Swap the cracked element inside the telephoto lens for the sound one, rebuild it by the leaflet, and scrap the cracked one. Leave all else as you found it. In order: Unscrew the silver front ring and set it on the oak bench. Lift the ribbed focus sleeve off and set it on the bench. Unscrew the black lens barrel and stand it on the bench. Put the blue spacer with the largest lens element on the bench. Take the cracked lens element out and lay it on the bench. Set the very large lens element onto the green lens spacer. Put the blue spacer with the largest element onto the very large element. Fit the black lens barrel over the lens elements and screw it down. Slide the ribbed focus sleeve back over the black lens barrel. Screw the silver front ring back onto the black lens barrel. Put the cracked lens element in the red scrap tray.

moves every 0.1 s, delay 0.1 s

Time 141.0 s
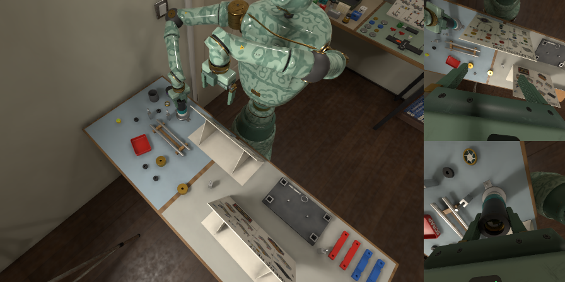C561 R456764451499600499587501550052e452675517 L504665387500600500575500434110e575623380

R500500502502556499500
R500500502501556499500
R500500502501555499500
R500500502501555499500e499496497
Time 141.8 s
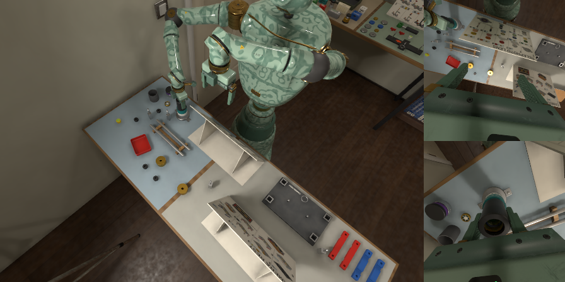C561 R455764451499600500543500410052e452674516 L504665387500600500575500434110e575623380

R501500502501556499500
R501500501501556499500e499495498
R501500501501554499500
R501500501501545499500
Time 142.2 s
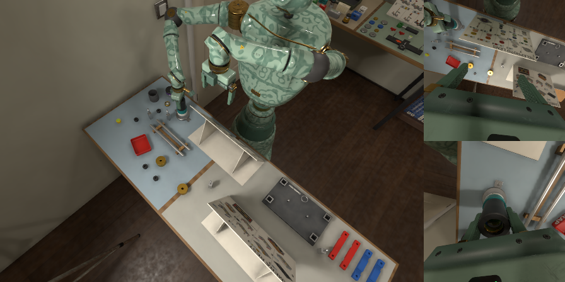C561 R455764451499600499463499407052e452673515 L504665388500600500575500434110e575623380

R501500501501533499500
R501500501501518499500
hold
R501500501501501499500
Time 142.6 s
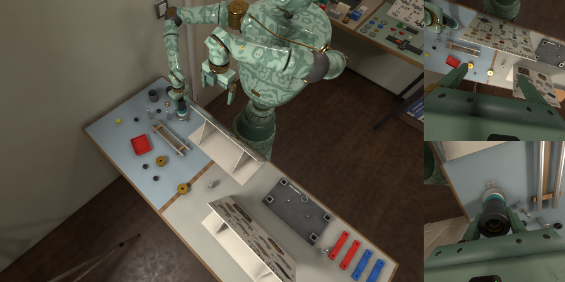C561 R455764451499600499429499429052e452673515 L504665388500600500575500434110e575623380

hold
hold
R501500501501500499510
hold
R500499500
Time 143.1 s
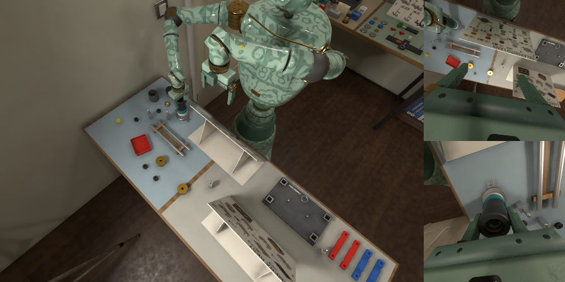C561 R455764452499600500429499430062e452673515 L504665388500600500575500434110e575623380

R500499500
R500499500500498500500
R501499500500488500500
R501499500500475500500
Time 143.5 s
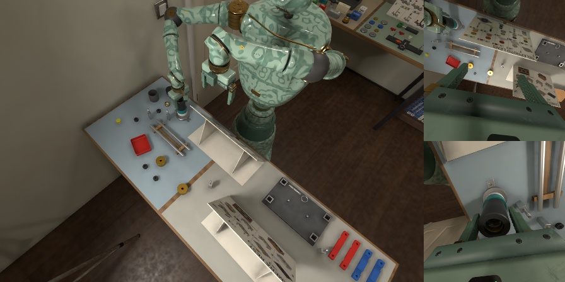C561 R455764452500600500430500429062e452673515 L504665388500600500575500434110e575623380

R500500501499460500500
R500500501499450500500
R500500500499446500500
R500499500499445500500
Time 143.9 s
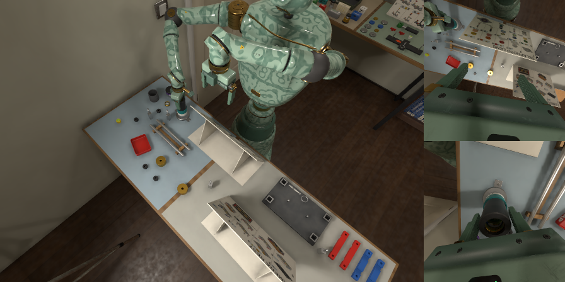C561 R455764452500600500477500403062e452674516 L504665388500600500575500434110e575623380

R500499500500445500500e500499499
R501499500500445500500
R501500500499445500500
R501500501499446500500
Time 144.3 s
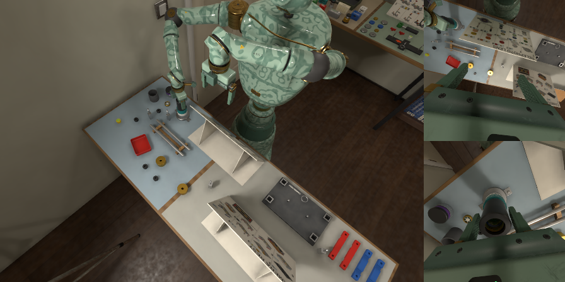C561 R455764451500600500556500417062e452674516 L504665388500600500575500434110e575623380

R500499500499446500500
R500500500500445500500e500500499
R500500500500445500500
R500499500499445500500
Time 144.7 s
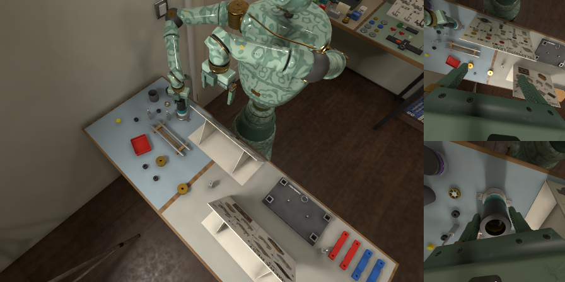C561 R455764452500600500599500484062e452675516 L504665388500600500575500434110e575623380

R501499500499445500500
R501500500499445500500
R500500500499445500500e500500500
R500500501499445500500
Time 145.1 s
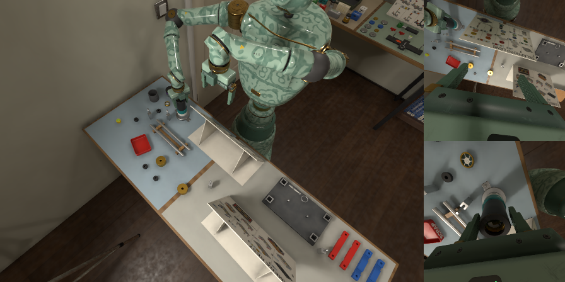C561 R456764451500600500579500561062e452676517 L504665388500600500575500434110e575623380

R500499500499445500500
R501499500500445500500
R500499500499445500500
R500500500499446500500e500499500
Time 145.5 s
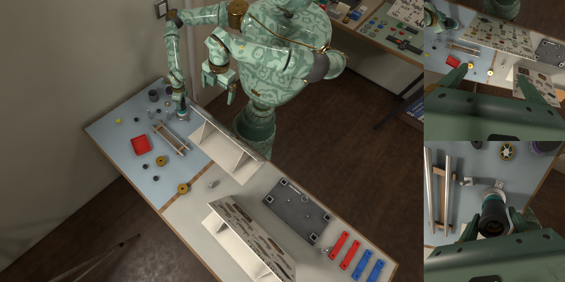C561 R455764452500600500509500600062e453676517 L504665388500600500575500434110e575623380

R500500501499446500500
R501499500499445500500
R501499500499445500500
R500500500499445500500
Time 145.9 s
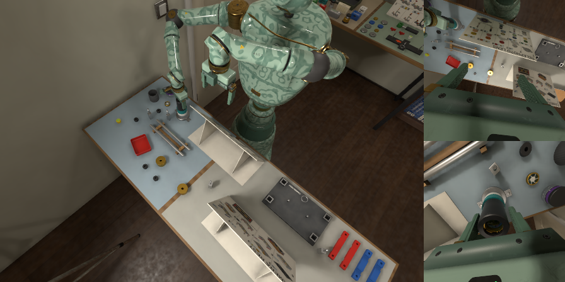C561 R455764452500600500433500575062e453677517 L504665388500600500575500434110e575623380

R500500500499445500500
R500500501499447500500e500500501
R500499501499455500500
R500499500500467500500
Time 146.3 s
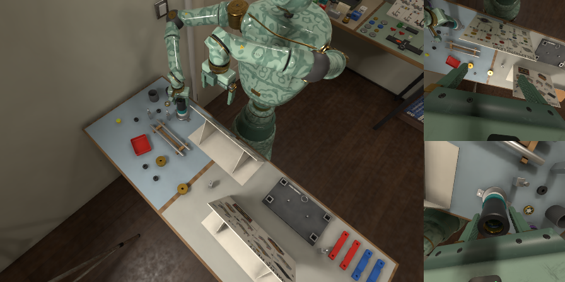C561 R455764452500600500400500503062e453678518 L504665388500600500575500434110e575623380

R501500500500482500500
hold
hold
R500499500500500500460
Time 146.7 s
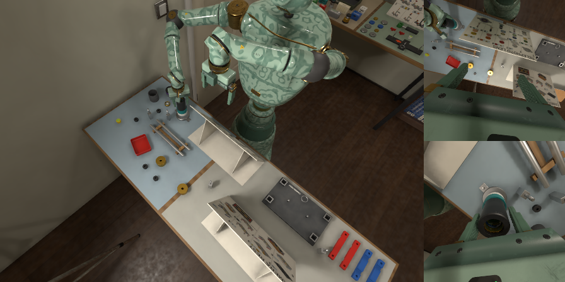C561 R455764452500600500404500472062e453678518 L504665387500600500575500434110e575623380

R500499500500500500460
R500499500500500500460
R500499500500500500490
R500500500500502500490
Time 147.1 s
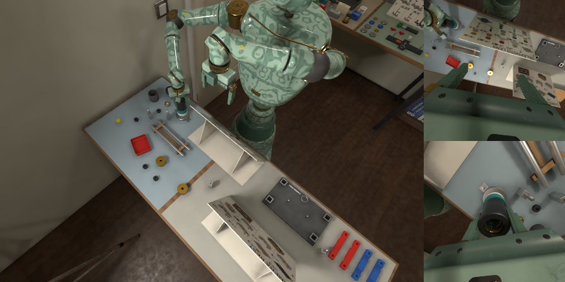C561 R455764452500600500404500471052e453678518 L504665388500600500575500434110e575623380

R500500500500513499490
R500500500500526499500
R500500500501540499500
R500500500501550499500e499496498
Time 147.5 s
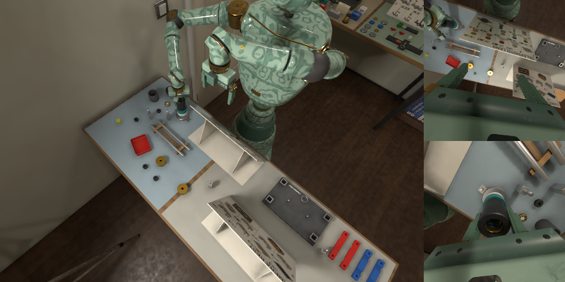C561 R456764452499600500400499490052e453678518 L504665388500600500575500434110e575623380

R500500500501554499500
R500500500501555499500
R499500500501556499500
R499500500501556499500
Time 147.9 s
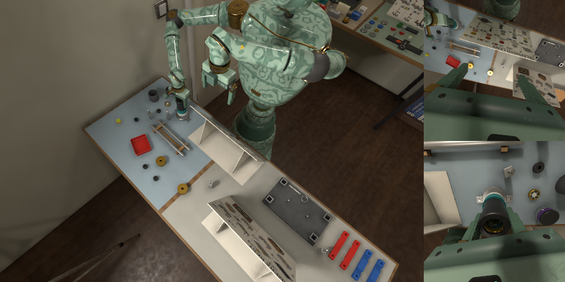C561 R456764452499600500422500562052e453677517 L504665388500600500575500434110e575623380

R499500501501556500500
R499500501501556500500e499496498
R499500501501556500500
R499500501501555499500
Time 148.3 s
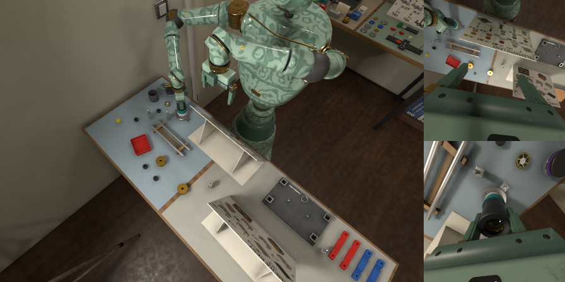C561 R456764451500600499493500600052e453676517 L504665387500600500575500434110e575623380

R499500501501555499500
R499500502501556499500
R499500502501556499500
R499500502502556499500e499496497
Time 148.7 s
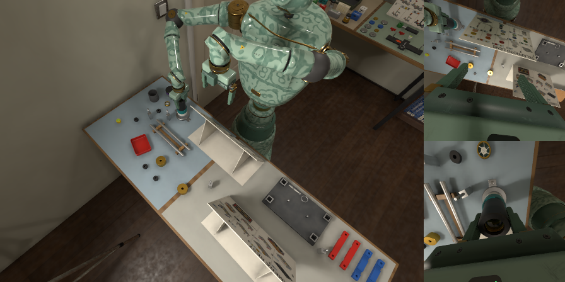C561 R456764451499600499568501573052e452676517 L504665387500600500575500434110e575623380

R499500502502556499500
R500500502502556499500
R500500502501555499500
R500500502501555499500
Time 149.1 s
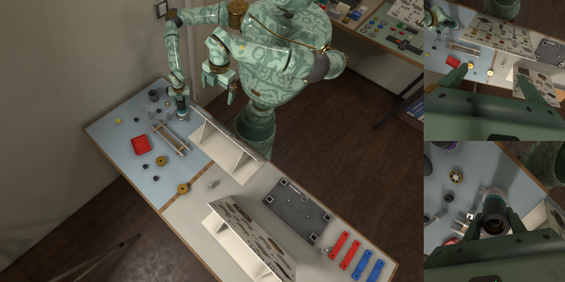C561 R455764451499600499600501500052e452675516 L504665387500600500575500434110e575623380

R500500502501556498500
R501500502501556498500e499496498
R501500502501555498500
R501500502501555499500
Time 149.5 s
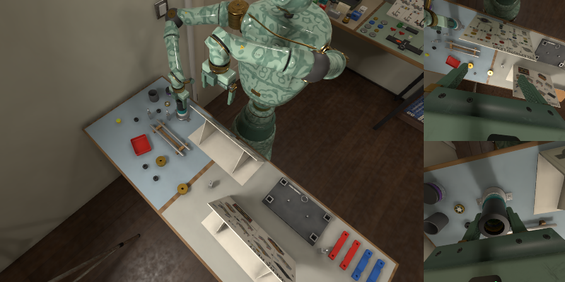C561 R455764451499600500568501427052e452674516 L504665387500600500575500434110e575623380

R501500502501555499500
R501500502501555499500
R501500501501555499500
R501500501501554499500e500497498
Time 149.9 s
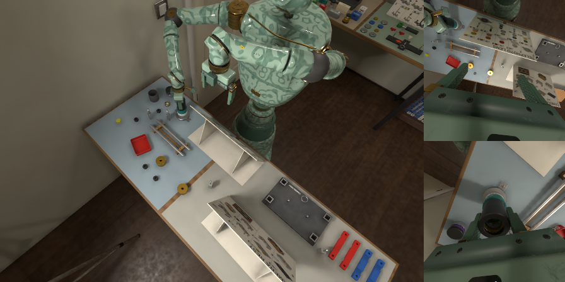C561 R455764451499600500493500400052e452674516 L504665387500600500575500434110e575623380

R501500501501545499500
R501500501501533499500
R501500501500519499500
hold
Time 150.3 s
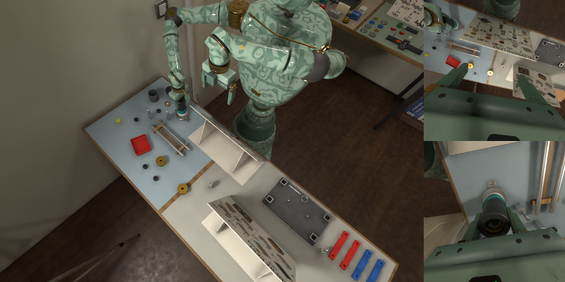C561 R455764451499600500433499426052e452673515 L504665388500600500575500434110e575623380

hold
hold
R501500501501500499510
hold
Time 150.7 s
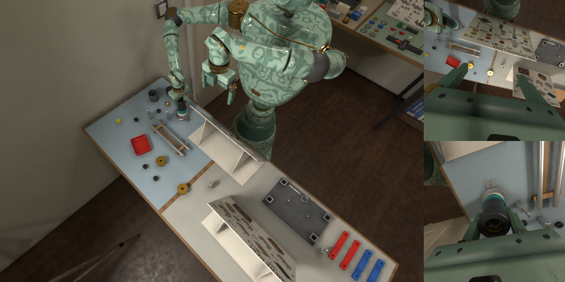C561 R455764451499600500428499430052e452673515 L504665387500600500575500434110e575623380

hold
hold
R500499499499492500500
R500499500499478500500
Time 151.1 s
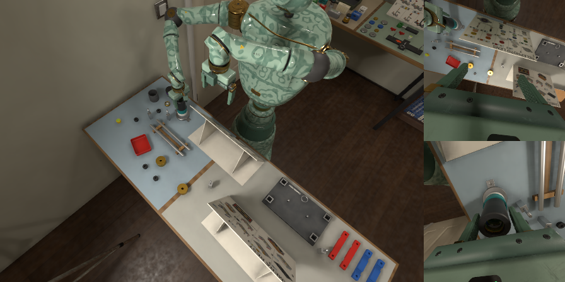C561 R455764452500600500428500430062e452673515 L504665388500600500575500434110e575623380

R501499500500464500500
R501500500500452500500
R500500500499446499500e500501501
R500499501499445499500
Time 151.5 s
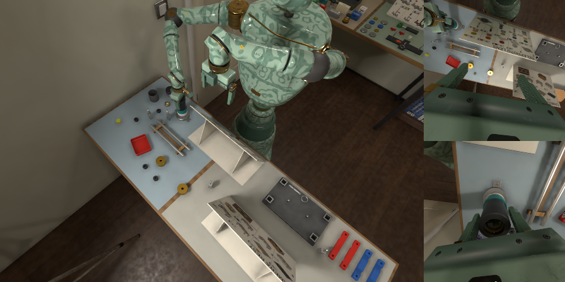C561 R456764451500600500470500405062e452674515 L504665388500600500575500434110e575623380

R500499500499445500500
R501500500499444500500
R500500500499444500500e500500499
R500500501499444500500
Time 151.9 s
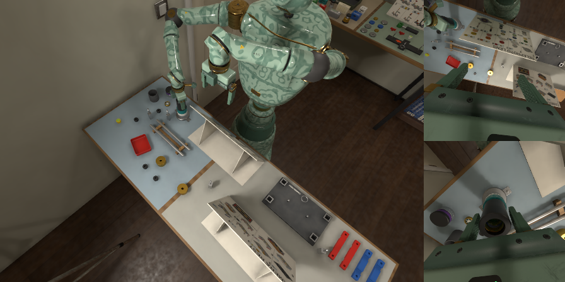C561 R455764452500600500550500414062e452675516 L504665388500600500575500434110e575623380

R500499500499444500500
R501499500500445500500
R501499500500445501500
R501500500499444500500
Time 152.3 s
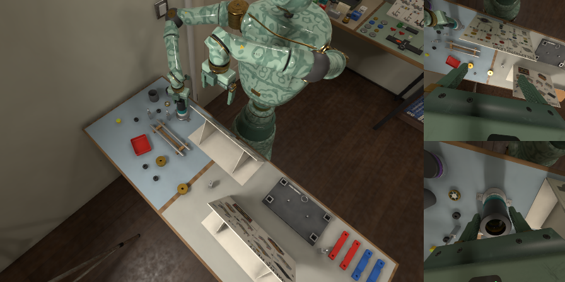C561 R455764452500600500598500479062e452675516 L504665388500600500575500434110e575623380

R500500500499444500500e500500500
R500500501499445500500
R500499500499445500500
R500499500499444500500
